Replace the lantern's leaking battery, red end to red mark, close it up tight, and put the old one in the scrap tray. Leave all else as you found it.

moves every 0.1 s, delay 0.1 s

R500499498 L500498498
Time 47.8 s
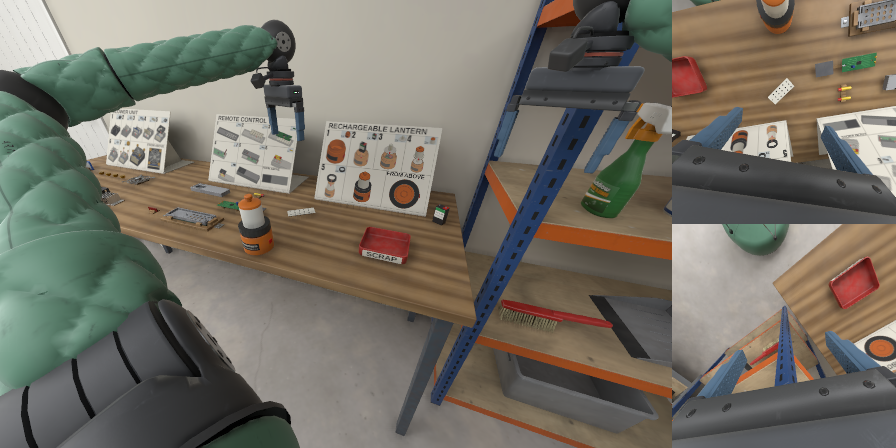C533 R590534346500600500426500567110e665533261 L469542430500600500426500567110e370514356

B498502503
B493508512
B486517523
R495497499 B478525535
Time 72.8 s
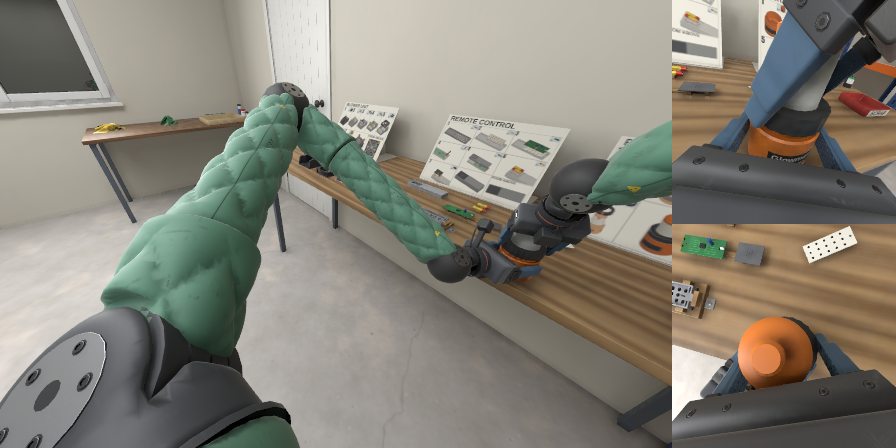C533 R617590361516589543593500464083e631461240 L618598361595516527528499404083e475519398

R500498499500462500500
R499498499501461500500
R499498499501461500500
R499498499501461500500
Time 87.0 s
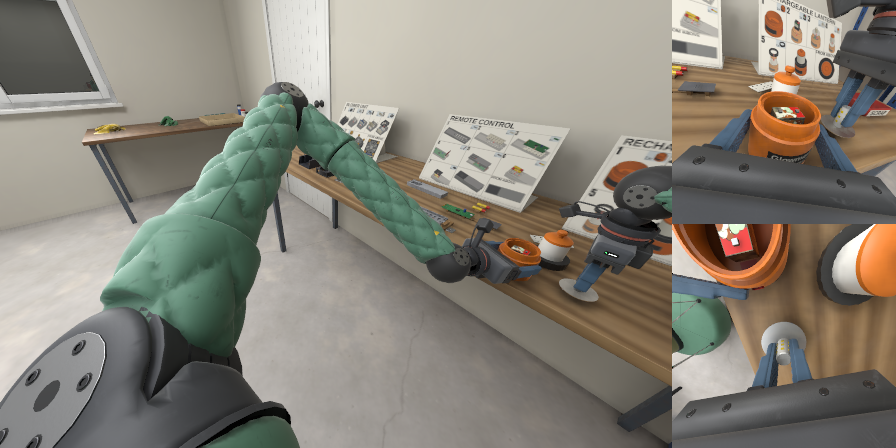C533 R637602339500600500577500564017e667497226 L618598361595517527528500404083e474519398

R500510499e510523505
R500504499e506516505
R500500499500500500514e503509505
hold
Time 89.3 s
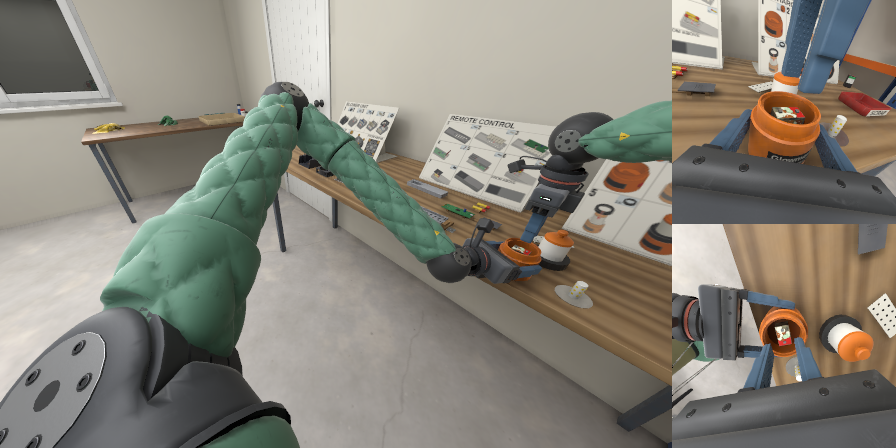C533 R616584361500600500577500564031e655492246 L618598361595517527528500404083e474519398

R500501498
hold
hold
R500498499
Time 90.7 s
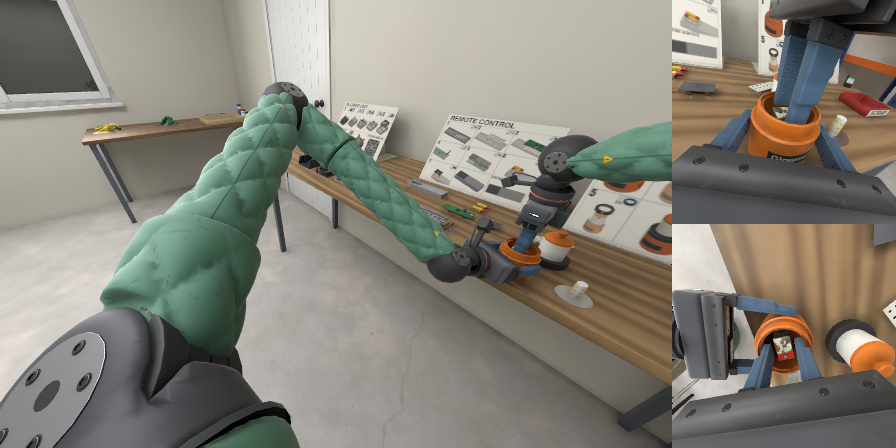C533 R616594361500600500578500562031e656496248 L618598361595517527528500404083e474519398

hold
hold
hold
R500499498500500500469
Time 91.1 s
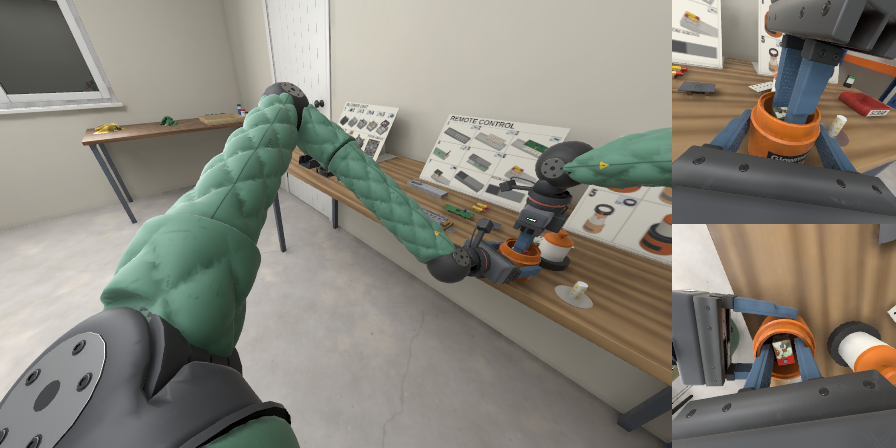C533 R616595361500600500578500562031e656496249 L618598361595517527528500404083e474519398

hold
hold
hold
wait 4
R500494499
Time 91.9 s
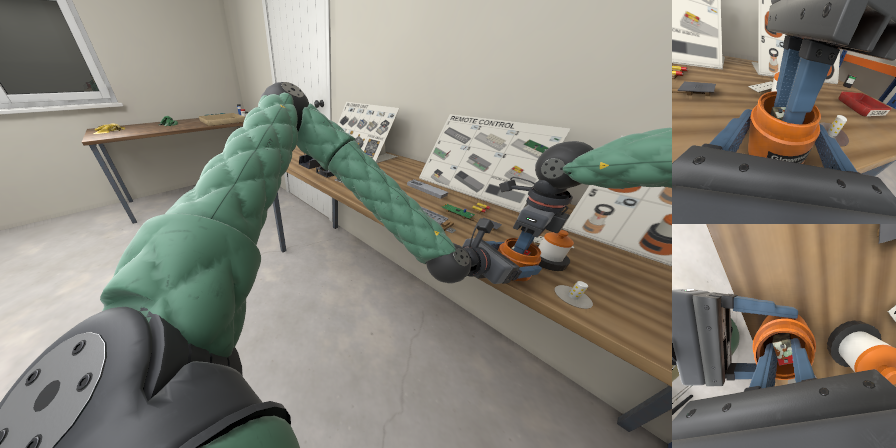C533 R616595361500600500578500562021e656496249 L618598361595517527528500404083e474519398

R500486499
R500469498
R500452498
R500440498e493483492
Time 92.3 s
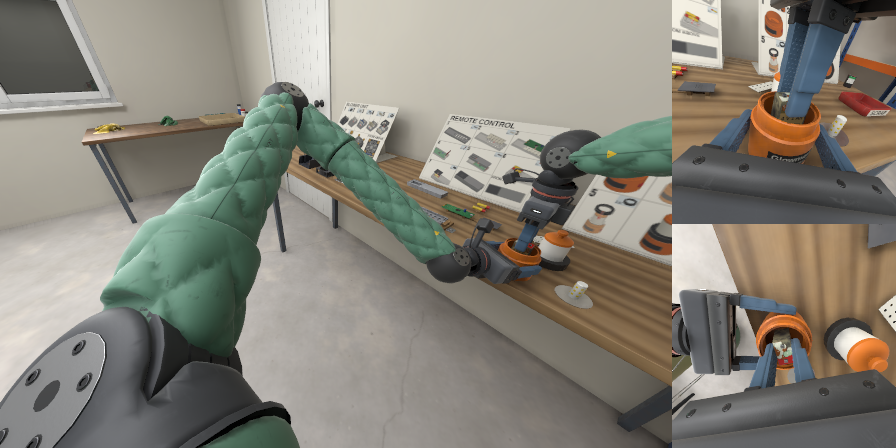C533 R616587361500600500578500562021e655494247 L618598361595517527528500404083e474519398

R501439498e492482492
R506450495e496488491
R514464489e503495488
R529482478e512503479
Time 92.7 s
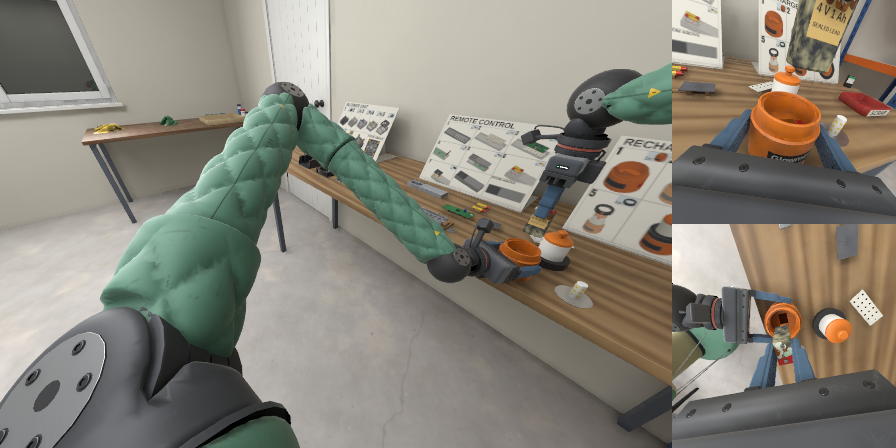C533 R617566360500600500578500562021e653485241 L618598361595517527528500404083e474519398

R542492469e520508469
R551497463e523512463
R553498462e523513462
R552499462e521514463
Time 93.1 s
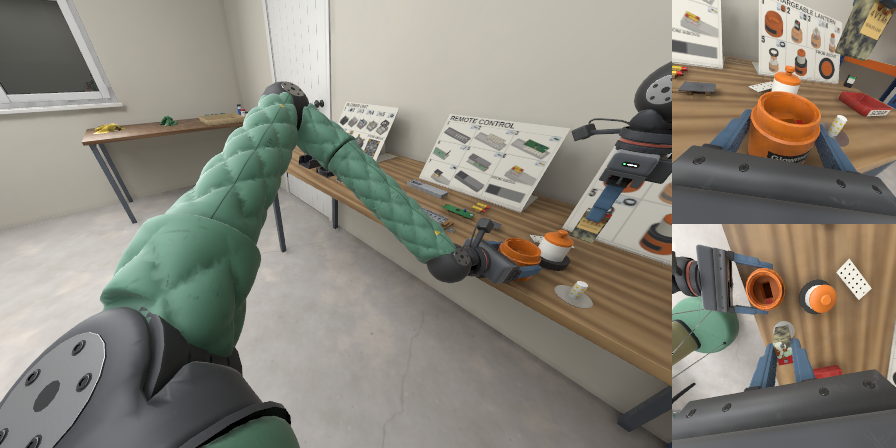C533 R635562348500600500578500562021e660486227 L618598361595517527528500404083e474519398

R553499461e519514462
R554499461e517515463
R553498461e516516464
R553498462e514516466
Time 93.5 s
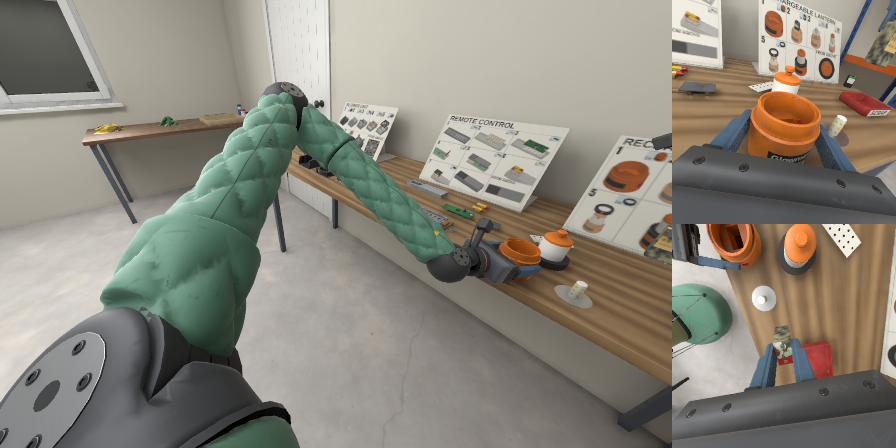C533 R659563331500600501578500562021e669491204 L618598362595517527528500404083e474519398

R553499461e513517467
R551501463e511517471
R548505466e510518475
R536517474e509519485
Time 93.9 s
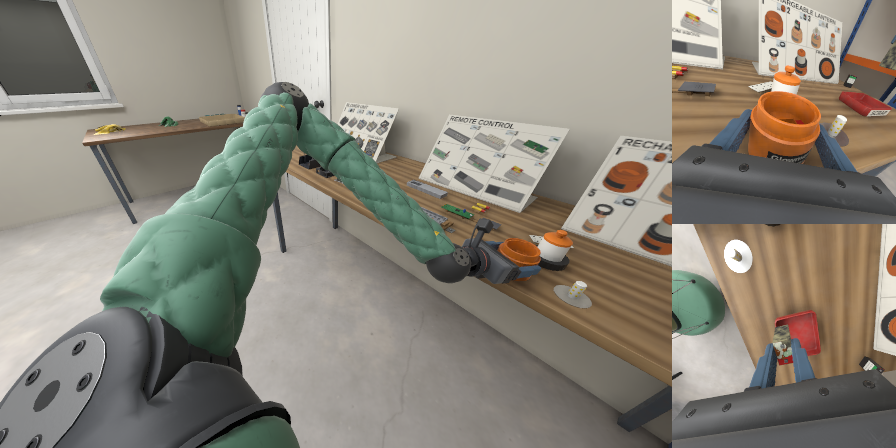C532 R678564317500600501578500562021e672496192 L618598362595517528528500404083e474519398

R522528483e509519494
R510531492e508516503
R502526497e506512507
R498516500
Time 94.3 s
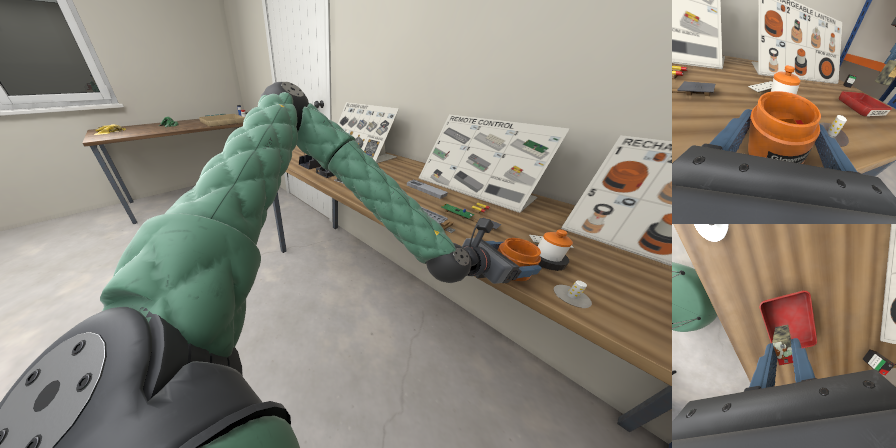C532 R687575311500600500578500562021e675503186 L618598362595517527528500404083e473519399

R498505501
hold
hold
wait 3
R498498501
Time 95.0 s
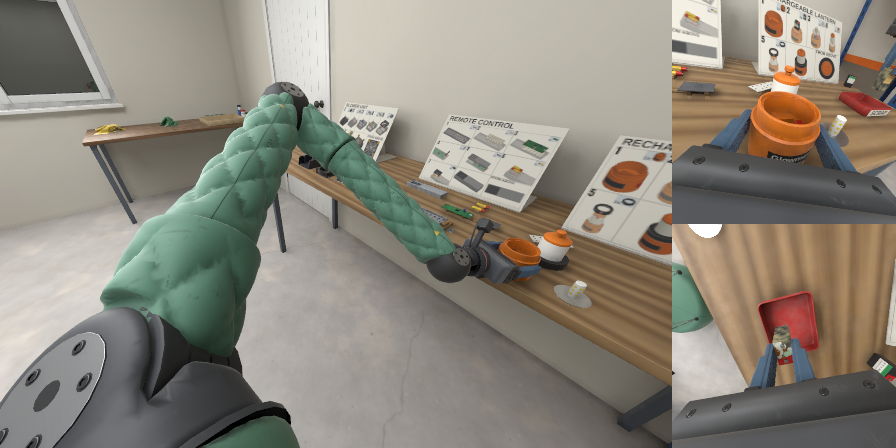C532 R687578312500600500578500562021e676504186 L618598362595517527528500404083e474519398

hold
hold
hold
R500503497
R502510495e507516502
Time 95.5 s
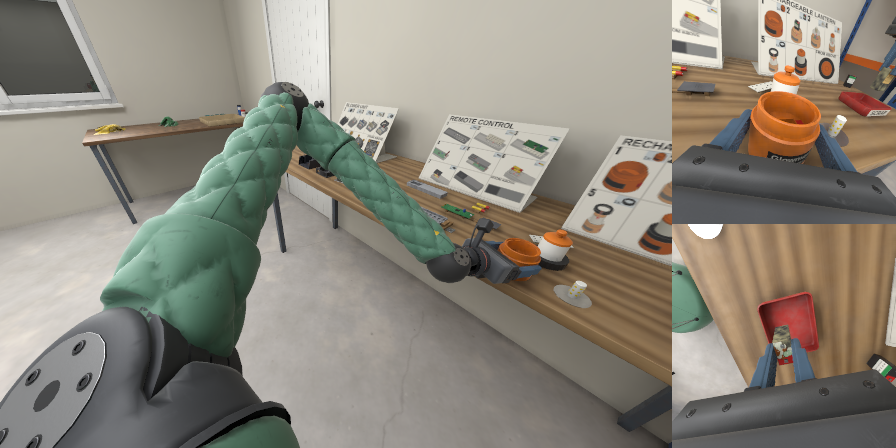C532 R687578312500600500578500562021e676504186 L618598362595517527528500404083e474519398

R503518493e511526500
R504524492
R502526494
R500525498
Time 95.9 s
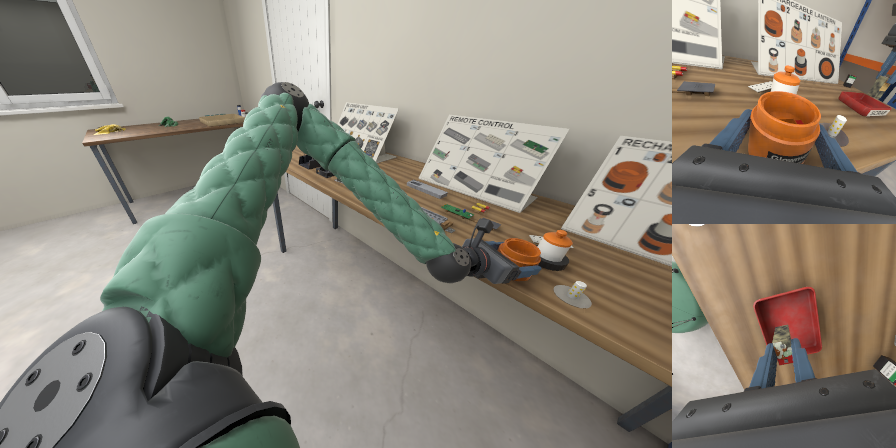C532 R689587309500600500578500562021e679513184 L617598362595517527528500404083e473519399

R499519500
R499513500
R499506499
R499502499500500500527
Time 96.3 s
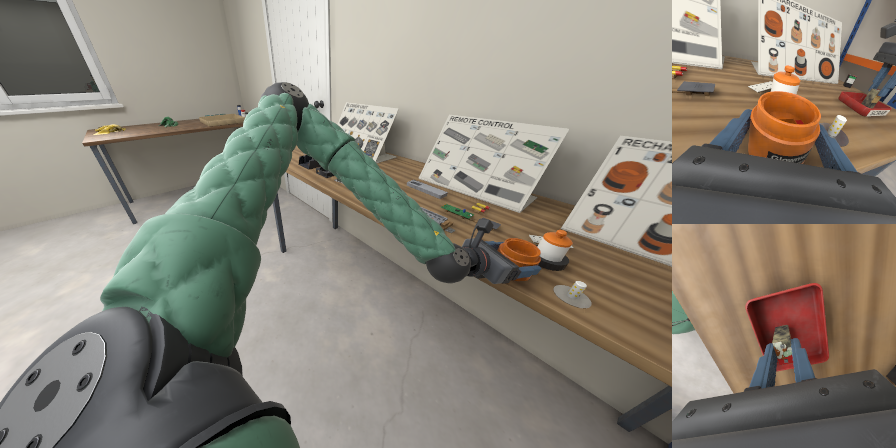C532 R689594309500600500578500562021e680515184 L618598362595517527528500404083e473519399

R498500500
hold
R499499500
hold
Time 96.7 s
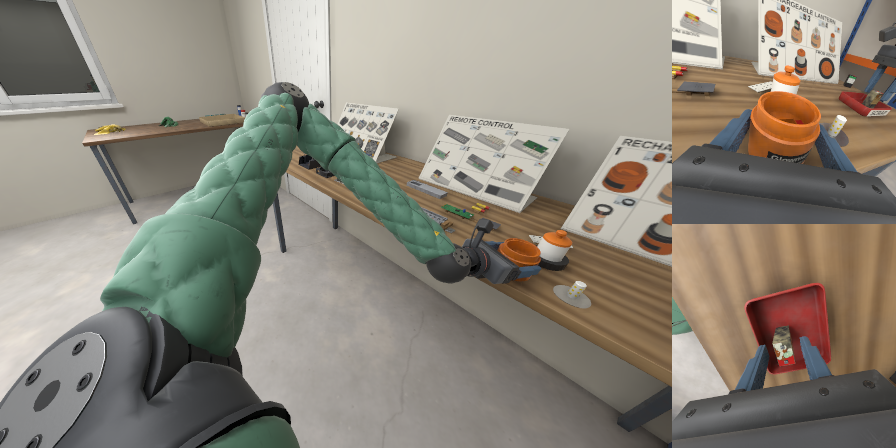C532 R689596309500600500578500562048e681516184 L618598362595517527528500404083e474519399

hold
hold
R498493500
R498486500
R499469500e496490504
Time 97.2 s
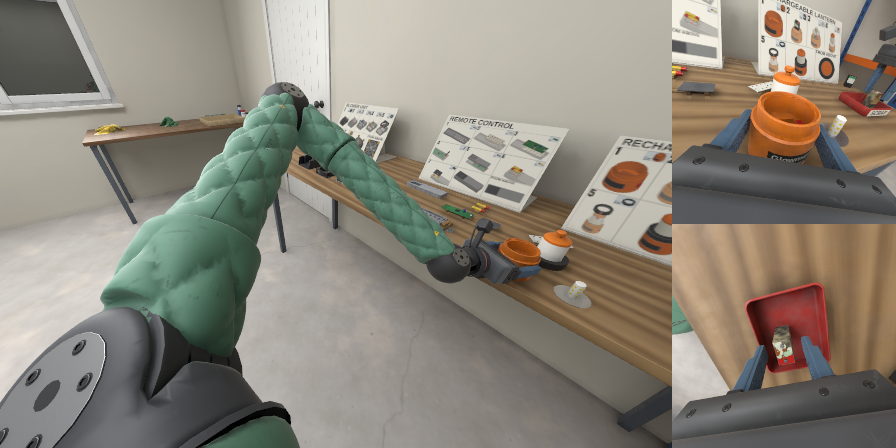C532 R689593309500600500578500562048e680515184 L618598362595517527528500404083e474519399

R500453499e494484503
R503441500500501500500e493481504
R510440501500503500500e493482508
R527453502499507499500
